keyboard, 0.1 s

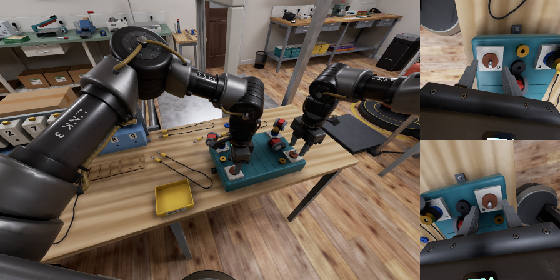R 350 486 447, 0 100 0, 31 0 -95, 47. L 93 486 366, 0 100 0, -6 0 100, 47. Base. Camera 602, 0 70 71, 100 0 0

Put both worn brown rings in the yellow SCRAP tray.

R> f7 L> f7
